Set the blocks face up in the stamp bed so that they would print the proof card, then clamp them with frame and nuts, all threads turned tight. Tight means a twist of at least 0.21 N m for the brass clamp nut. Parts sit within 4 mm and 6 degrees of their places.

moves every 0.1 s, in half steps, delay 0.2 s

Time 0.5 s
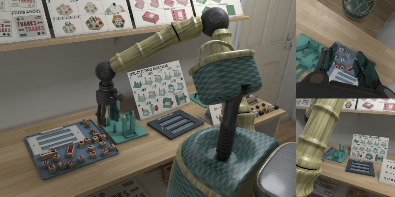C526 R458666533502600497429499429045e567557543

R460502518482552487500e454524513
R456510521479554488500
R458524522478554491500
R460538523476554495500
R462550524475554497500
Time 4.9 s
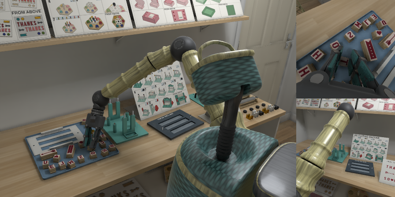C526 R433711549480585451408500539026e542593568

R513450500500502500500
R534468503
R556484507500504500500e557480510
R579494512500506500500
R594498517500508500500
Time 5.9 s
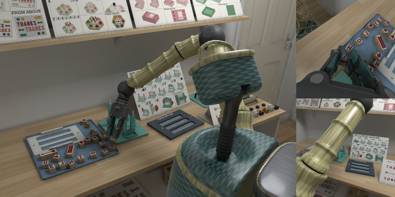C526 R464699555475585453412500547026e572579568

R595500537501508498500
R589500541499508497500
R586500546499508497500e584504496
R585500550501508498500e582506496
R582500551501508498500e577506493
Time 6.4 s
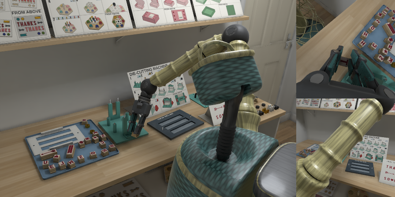C526 R490699565471584455416500555026e598578568

R580498555501508498500e573506491
R578498560501508498500e570508489
R574500563501508498500e561510489
R572500566501508498500e555512491
R570498572501508498500e551514491
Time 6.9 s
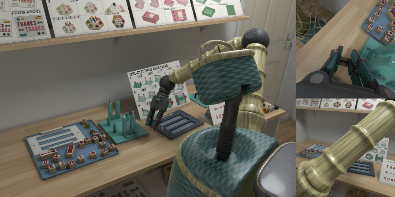C526 R512699580467584458421500561026e621581567

R567498573501508498500e546514493
R565500576501508498500e538516496
R563500582501510498500e532516498
R559500584501510498500e528520502
R558498586501508498500e522522506
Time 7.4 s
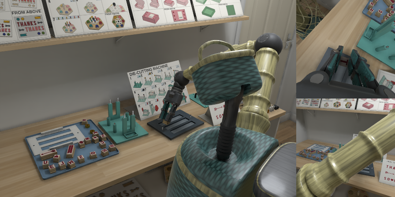C526 R531699600464584460426500567026e635586565

R556498592501508498500e515522510
R552500594501510498500e509524513
R548500594501510498500e504526515
R542502587503508499500e500528518
R533504569503506499500
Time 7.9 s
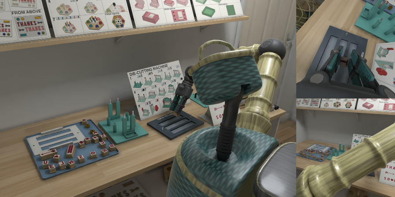C526 R547699624461584463432501574026e642592567

R522506551
R510510529
R501508512500502500500
R500504500
R499500497
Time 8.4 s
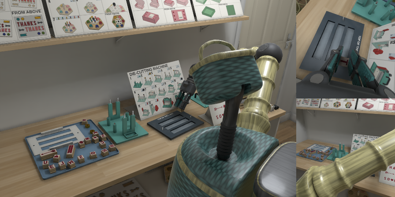C526 R554702639460585465435500576026e641598571

hold
hold
hold
hold
hold
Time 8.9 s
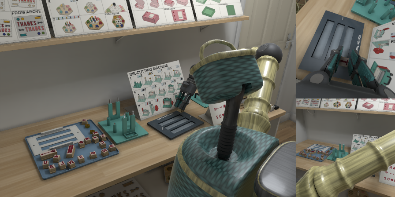C526 R554702639459585465436500577026e640598571

hold
hold
hold
hold
hold
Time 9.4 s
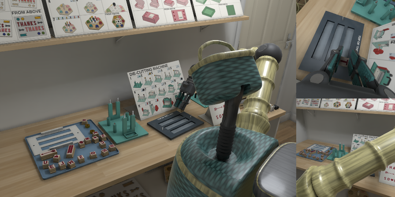C526 R553702638459585465436500576026e641599572

R498504499502500501500
R496508498505500503500
R497514496507500503500
R500518496508500506500
R500522496511500510500
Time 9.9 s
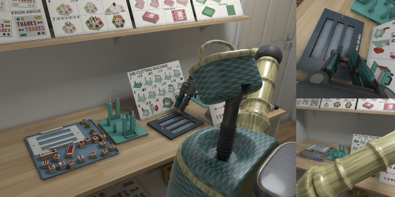C526 R553704639458585467436498576026e641599572

R503522495514500511500e530514493
R504522495511500510500e517504493
R505518498506500505500e504498497
R505512498e495490497
R506504496e483482498
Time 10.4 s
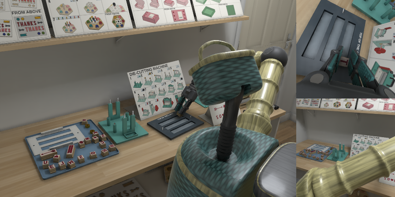C526 R554710638451584475436485576026e647602570

R503504499493500492500e455478509
R494506504485500486500
R493508505484500483500
R494506504488500488500
hold
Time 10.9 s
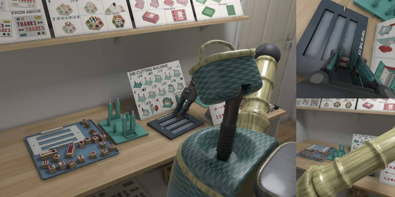C526 R554713639456585469436495576026e639598572

R499502502498500499500
hold
R500502500
R498500499
hold
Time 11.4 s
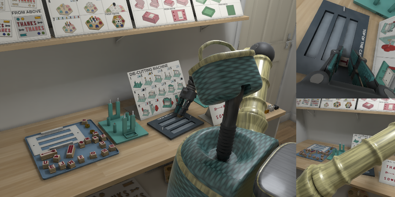C526 R554713639460585465435501576026e633598575

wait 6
R498498499500500500510
hold
hold
hold
hold
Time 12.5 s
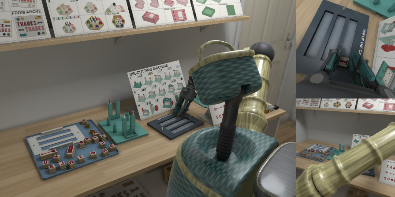C526 R554713639460585466435500576036e633598575

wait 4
R499498497
hold
hold
R501496498
R501490498
R499480497
R496458494500498500500
R493440488500496500500
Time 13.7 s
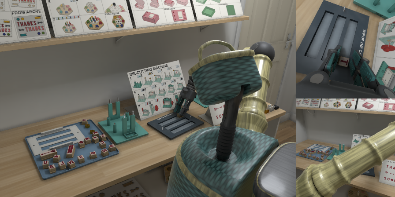C526 R554712639460585466436500576036e633598574

R482436469500490500500e500466478
R470448448500482500497e498470481
R454468429500474500500e488474488
R444486415500470500500e478482494
R437496409500466500500e471486499
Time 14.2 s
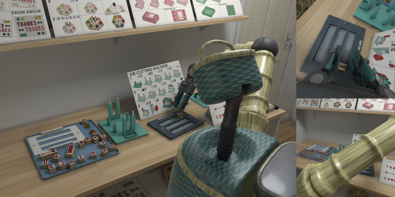C526 R550699633462585463430500571036e633589569

R435498409500466500500e465488503
R436500413498466499500e459490507
R436502416497466501500
R433502418497466501500
R430498419500466500500e441488507
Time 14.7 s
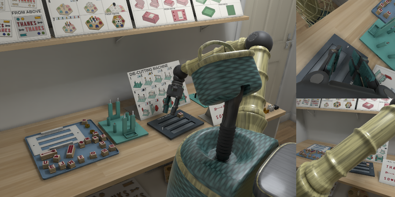C526 R533697609476585454411500546033e624584568

R427496418500466500500e437490507
R428498423499466502500e430492506
R425500426499466502500e424492505
R424500427499466502500e418494504
R421498428499466502500e412496502
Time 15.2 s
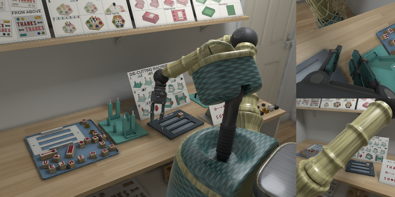C526 R514697587493585448401501515033e606580570

R421498430500466500500e410498498
R417500433500466500500
R415500437499468502500
R413500437499466502500
R413498437499466502500e400510487
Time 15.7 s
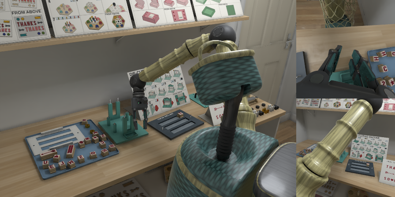C526 R493697568510585448402501482033e581579569

R411500441500466500500e399516484
R412500444500468500500
R412504448499468502500
R416506453499470502500
R433518463500476500500
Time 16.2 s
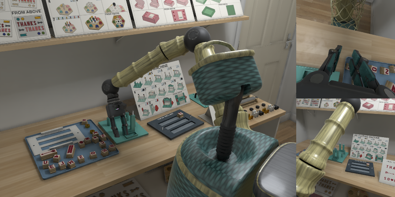C526 R469697551526585454413501451033e553581564

R454526475500484500500e443528490
R476530486499492502500
R491530496
R498520499
R500510500500500500500
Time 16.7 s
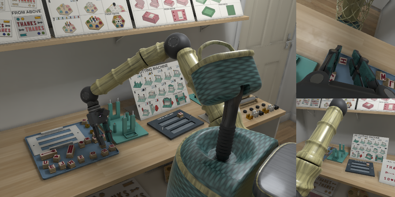C526 R453702543535585460424501435033e533588559

hold
hold
hold
hold
hold
hold
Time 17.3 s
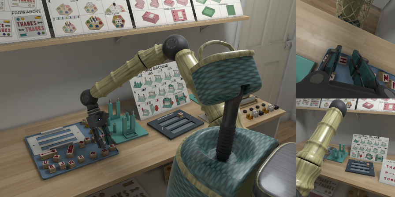C526 R452705543535585460424500435033e532589560

hold
R500500500
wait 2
R501510498
R499520497500498500500
R498528499
R498530499
R500526500
R500518500
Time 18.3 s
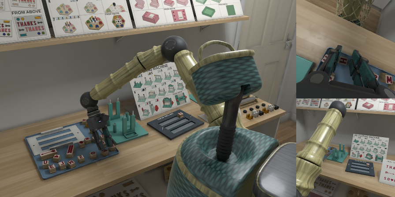C526 R452709542535585460425500434033e530591560

R501510498
hold
hold
R500500500500500500467
hold
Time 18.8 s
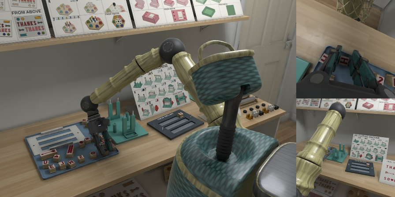C526 R453714542535585460425500434033e529593560

hold
R498498499
hold
hold
hold
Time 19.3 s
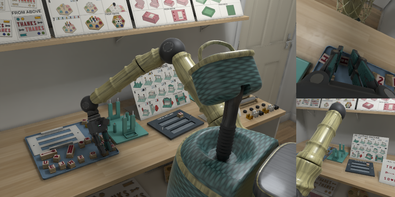C526 R452714542535585460425500434026e529593560

R500490500
R500478500e511492501
R501458498e519482498
R503442499e521472493
R505434503500498500500e525466490
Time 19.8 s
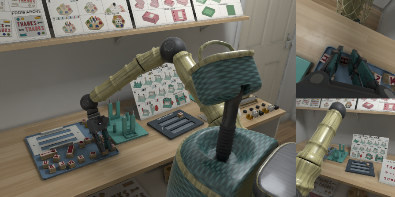C526 R452710542535585460425500434026e530592560

R511438505500496500500e526470493
R526458515500490500500e530478501
R548482525500482500500e533488509
R568494538500476500500e544490515
R582498546501470498500e551490518
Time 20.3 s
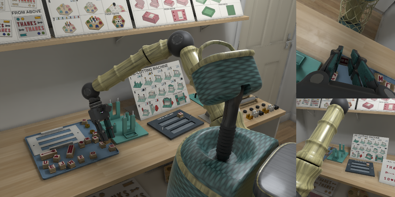C526 R457696545537585462429500430026e537584559

R588498552501466498500
R588500556501466498500
R587500558501466498500e560494518
R587500560501466498500e564496520
R585500563501464498500e565496518
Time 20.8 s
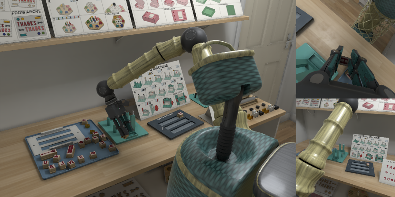C526 R480696559546585474451500413026e552581564

R580498564501464498500e562496515
R579498565501466498500e565498514
R577500566501466498500e565500514
R575500570501466498500e567502513
R576500573501464498500e570502512
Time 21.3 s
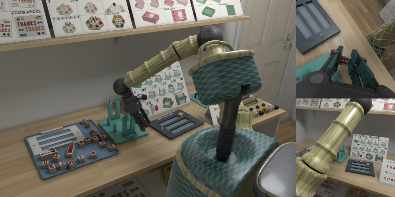C526 R502696576552585490481500402026e571581569

R573498573500464500500e571504510
R571498574500464500500e572506508
R567498577503466499500e572510508
R566500579503466499500e573512506
R565500581503466499500e572514504
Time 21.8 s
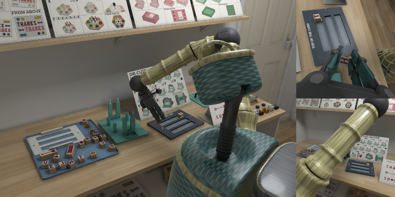C526 R522696596552585507514499401026e590582572

R563498582503466499500e572516502
R562498583501466498500e574520503
R559500584501466498500e572522502
R556502587502466501500e568524502
R550506580502468501500e562524501
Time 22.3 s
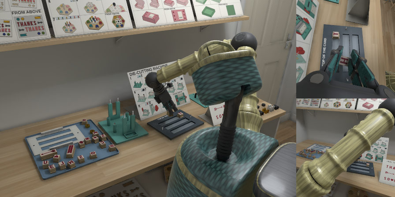C526 R540696619547585523544499410026e611587574

R538514563503474499500e543524503
R526524546503482499500e526522506
R512528526e509518509
R505526509500496500500
R500518500
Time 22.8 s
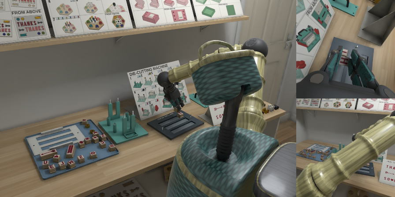C526 R551700636541585533563500423026e625594575

R501508498
R501502498
hold
R498500499
hold
hold
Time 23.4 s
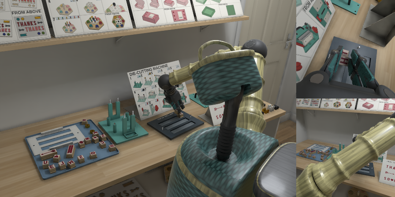C526 R551704637540585534564500423026e625596576

hold
hold
hold
R499498497
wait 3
R501506498507500503500
R502512496512500508500
R503520495514500511500
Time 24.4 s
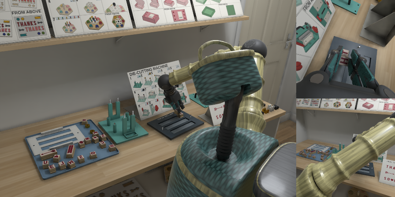C526 R551704637540585534564500423026e624596576

R503524495514500513500e530520501
R504524497511498510500e525520503
R504520497506500505500e514514503
R504512495
R504506495498500499500
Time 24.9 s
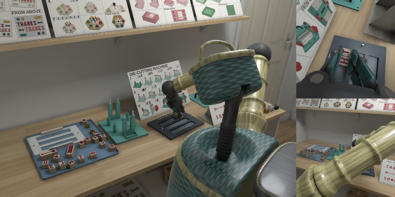C526 R552710636532584544564515425026e630599576

R502504501492500494500
R498508504485500486500
R496510505483500485500
R496508503486500489500
R499502502
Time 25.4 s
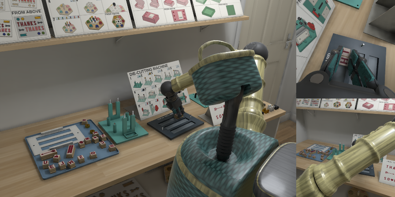C526 R552712636537585538564506424026e627599577

hold
hold
R500500500
hold
hold
hold
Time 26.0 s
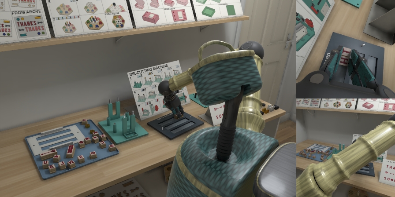C526 R552713637540585534564501423026e622599579

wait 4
R498500499500500500510
hold
R500498500
hold
hold
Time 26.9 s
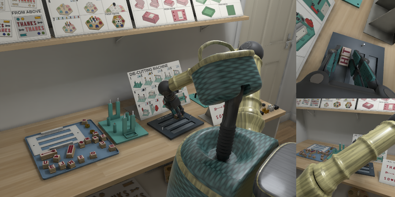C526 R551713637540585534564500423036e622599579

hold
R501492498
R501480498
R496458498501498498500
R488438497e508478484
R474428494500496500500e502474483
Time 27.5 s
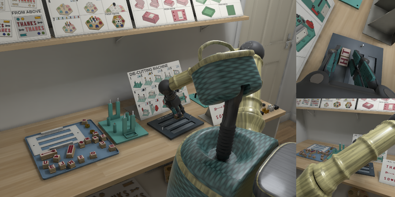C526 R552711637540585534564501423036e623598578

R459426493500492500500e486468484
R437426492500486500500e469464487
R423428489499484497500e459466489
R418428487501484498500e452466488
R417428488500484500500e453468486
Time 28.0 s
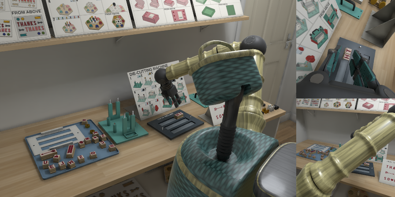C526 R543692636537585537570501428036e621590573

R415426488500482500500e454468484
R415430488500482500500e453470486
R417442488500482500500e450474489
R417458488500482500500e448482493
R417478488499482502500e446490496
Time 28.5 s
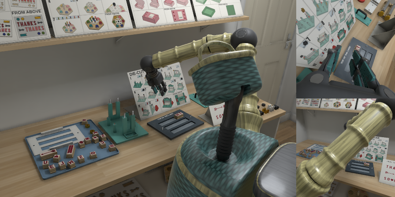C526 R520673632532585543580500440036e607581570

R415494488499482502500e443496499
R416500486502484501500e442500501
R416500486502482501500
R415498488502482501500
R415500488499482502500
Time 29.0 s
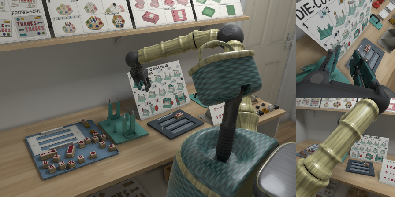C526 R496667629525585547589500454036e591578569

R415500488499482502500e444508502
R417500488502482501500e446510501
R417500488502482501500e443510499
R415500488499482502500e444510497
R416500486499482502500e444510495
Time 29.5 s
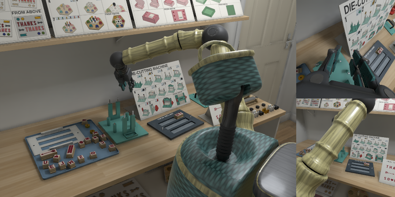C526 R473667626516585551595500470036e574579568

R416502486502482501500e443514494
R415512488502482501500
R415526488499482502500
R417544488499482502500
R417556488502482501500e437540502
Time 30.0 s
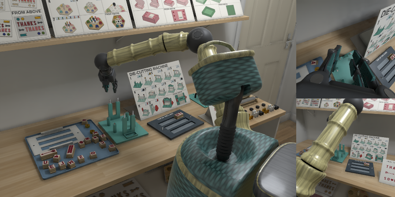C526 R450668622508585553599500486036e557583567

R415564488502480501500
R417564488501482503500
R419564487501482503500
R427562486502484501500e442550501
R441564489500488500500
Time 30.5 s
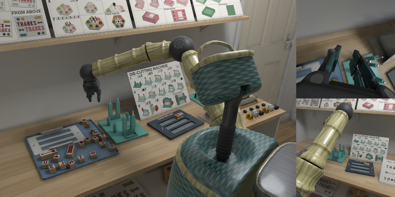C526 R426683619499585553600500503036e538594566

R460564496499490502500
R479558498
R494550499
R498534499
R500518500
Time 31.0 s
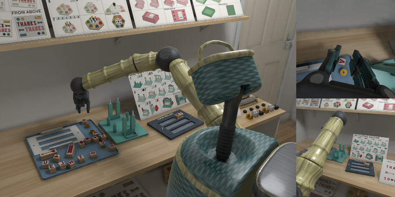C526 R412700617494585552599500513036e525605566

R500506500
hold
hold
hold
hold
hold
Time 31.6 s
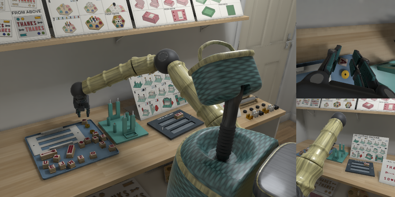C526 R412705617493585552599500513036e524607566

hold
R503500499
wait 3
R503508499e502508505
R504518500500502500500e499512506
R504528500e494514504
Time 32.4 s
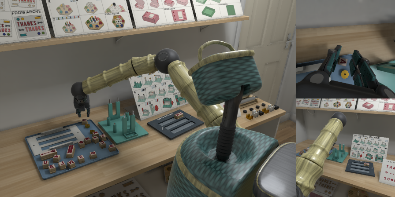C526 R412705617493585552599500513036e524607566

R501530498e492514503
R501526498
R500518500
R501510498
R501504498
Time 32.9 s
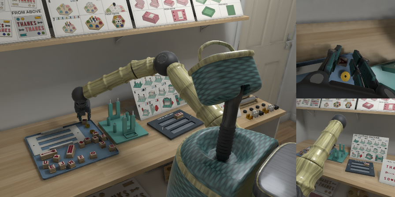C526 R413712617493585552599500512036e523611568

hold
R500498500500502500464
hold
R500500500
hold
